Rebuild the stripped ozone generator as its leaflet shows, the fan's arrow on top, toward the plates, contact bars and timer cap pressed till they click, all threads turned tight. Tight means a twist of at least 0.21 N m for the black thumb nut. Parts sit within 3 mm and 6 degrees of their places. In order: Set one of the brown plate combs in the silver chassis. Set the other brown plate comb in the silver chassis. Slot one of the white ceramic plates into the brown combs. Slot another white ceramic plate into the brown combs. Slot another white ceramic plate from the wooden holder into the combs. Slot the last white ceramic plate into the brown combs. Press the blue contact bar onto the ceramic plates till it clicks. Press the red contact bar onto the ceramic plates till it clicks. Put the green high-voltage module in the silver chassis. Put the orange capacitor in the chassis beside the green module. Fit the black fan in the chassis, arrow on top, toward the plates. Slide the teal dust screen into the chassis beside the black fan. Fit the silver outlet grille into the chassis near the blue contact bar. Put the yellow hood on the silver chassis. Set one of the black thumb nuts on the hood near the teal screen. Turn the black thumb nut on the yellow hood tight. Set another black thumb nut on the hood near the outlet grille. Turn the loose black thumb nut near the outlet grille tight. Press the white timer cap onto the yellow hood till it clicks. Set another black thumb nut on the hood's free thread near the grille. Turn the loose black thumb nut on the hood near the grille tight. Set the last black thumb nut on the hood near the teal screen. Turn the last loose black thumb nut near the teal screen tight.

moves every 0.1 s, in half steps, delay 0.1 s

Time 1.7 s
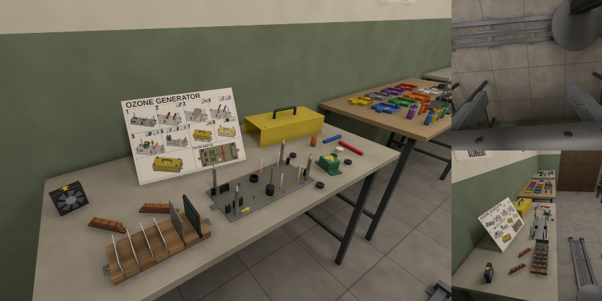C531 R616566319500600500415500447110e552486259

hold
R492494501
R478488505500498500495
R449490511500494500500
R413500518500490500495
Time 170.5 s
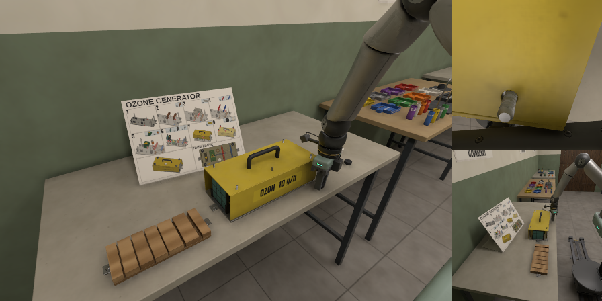C531 R580630403499600500569501572026e585492359

hold
hold
R500482500
R500460500
R500426500
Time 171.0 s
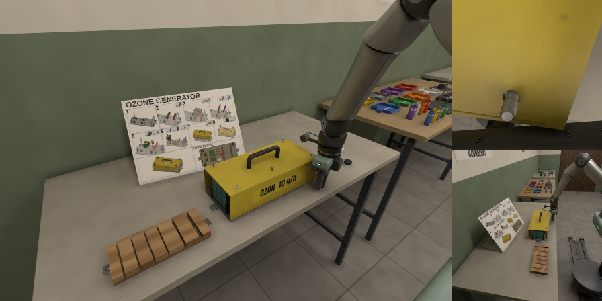C531 R580628403500600500569501572026e585492358

R497400499500498500500
R493382498500486500500
R487380498499472498500
R475396500499452498500
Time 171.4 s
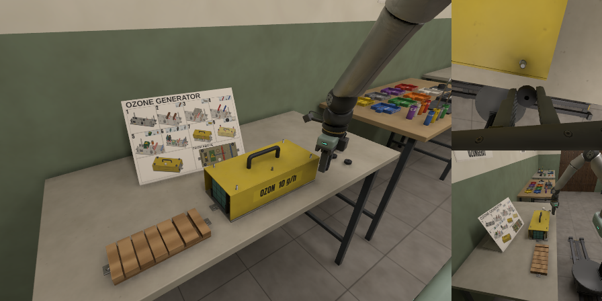C531 R579608403499600500566500575026e587480345

R464418499500434500500
R460448501500426500500
R460474499498424501500
R458490499498422501500
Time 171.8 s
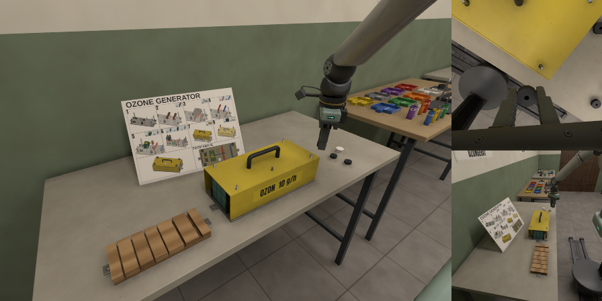C531 R572589403500600500526500597026e591473335

R459498497500422500500e506504511
R459500497500422500500e506506513
R460502499500424500500
R458502499500424500500
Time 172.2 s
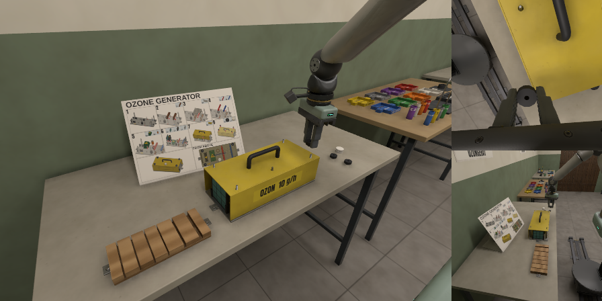C531 R563588402500600500466500594026e592473337

R458500499501422502500
R460500499501422502500
R460500499500424500500
R459500497500424500500
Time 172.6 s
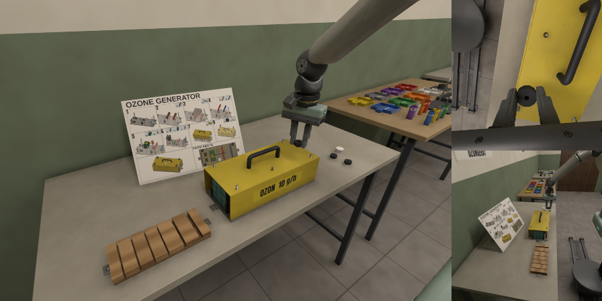C531 R554588402500600500419500558026e591475340

R459500497500422500500
R460500499500422500500
R460502499500424500500
R460500499500424500500
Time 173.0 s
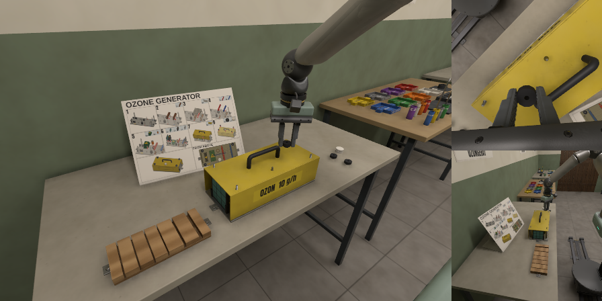C531 R545588402500600500400500503026e591478343

R459500497500422500500e502516525
R457500497500422500500
R460500499500422500500
R460500499500422500500
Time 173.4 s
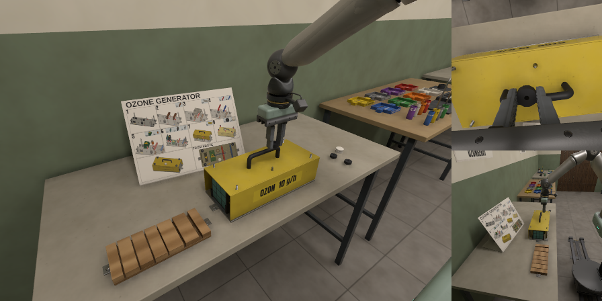C531 R535588401500600500416500446026e590481348

R460500499501422502500
R459500497500424500500
R457500497500424500500
R458500499500422500500
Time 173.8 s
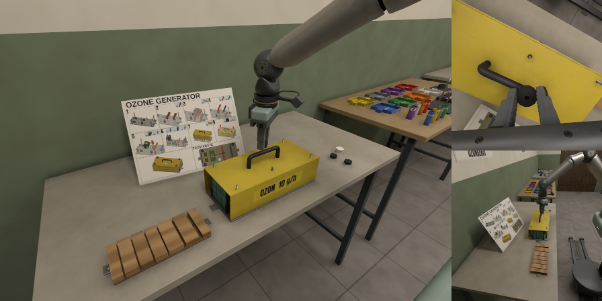C531 R526588401500600500461500408026e589485353

R460500499500422500500
R459500497500422500500
R457500497501422502500e494530525
R460500499501422502500e494532525
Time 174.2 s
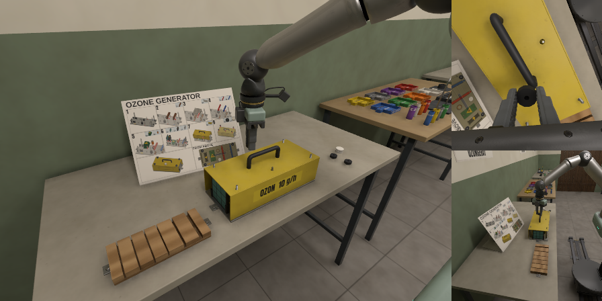C531 R517588400500600500520500402026e587491358

R462500500500424500500e489532523
R460500499500424500500
R457502497500422500500
R457500497500422500500
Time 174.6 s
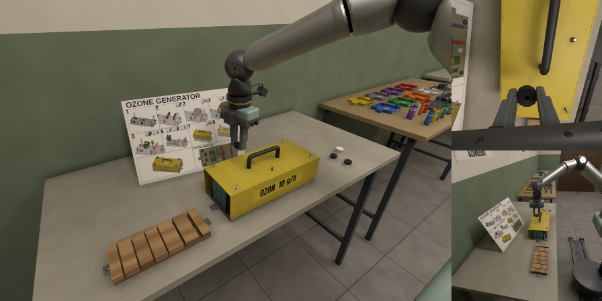C531 R508588400500600500572500430026e584498363

R459500497501422502500
R460502499501422502500
R460504499500424500500
R459510497502426499500
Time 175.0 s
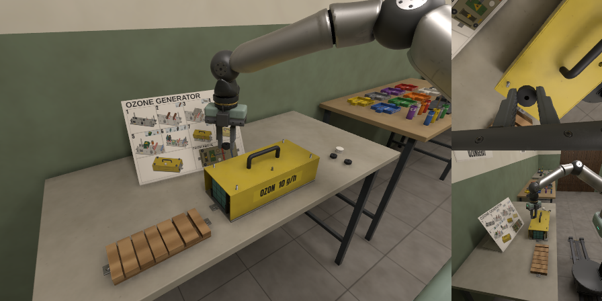C531 R499588400499600500599501484026e579505366

R463514497503430501500
R472518499500446500500
R484522501500468500500
R492516501500486500500e496518508
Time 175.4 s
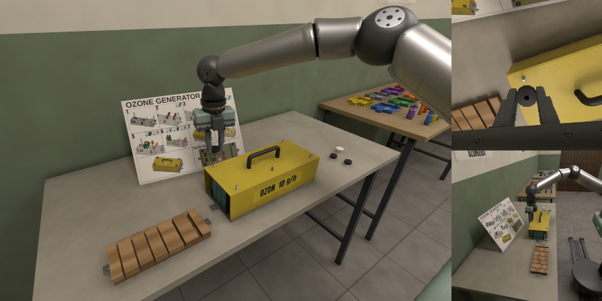C531 R491591399500600500594500533026e573513368

hold
hold
hold
hold
hold
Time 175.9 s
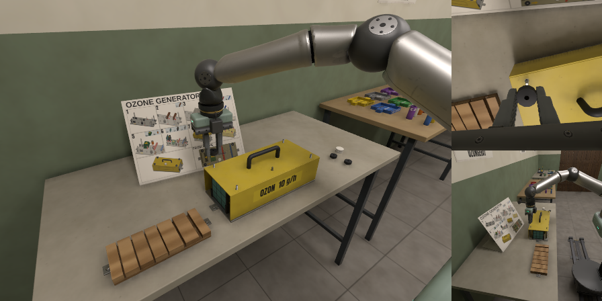C531 R490593399500600500592500539026e573515369

hold
R500514500
R501528497
R499530498
R500524500
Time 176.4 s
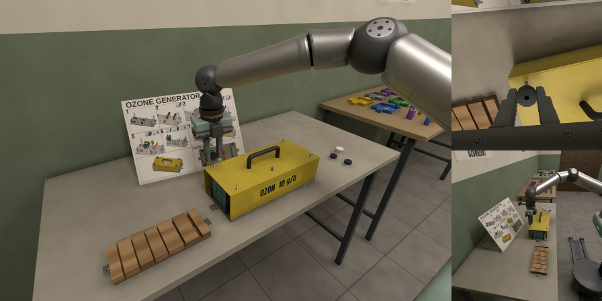C531 R490597399500600500592500539026e573516369

R500518500
R500514500
R500512500
R500510500
